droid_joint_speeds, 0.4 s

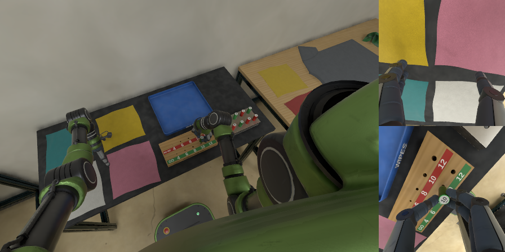R joints 17 -9 107 33 -75 123, 445 -268 106, 0 0 -100, -78 -62 0, 11, tips 0 -13 145, 12 16 146, -12 15 146. L joints 0 39 37 0 -116 0, 600 221 85, 0 0 -100, -100 0 0, 126, tips 0 75 145, 12 -74 147, -12 -74 147. Torso joints 816. Base. Camera 95 -29 945, 45 -22 -86, -43 -90 0

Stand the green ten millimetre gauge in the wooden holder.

[-0.02, 0.01, -0.02, -0.04, 0.00, 0.02, 1.00, 0.000, 0.000, 0.000, 0.000, 0.000, 0.000, 0.000, 0.000, 0.000, 0.00, 0.00, 0.00, 0.00, 0.00, 0.00, 0.00, 0.000, 0.000, 0.000, 0.000, 0.000, 0.000, 0.000, 0.000, 0.000, 0.000, 0.000, 0.000, 0.000]
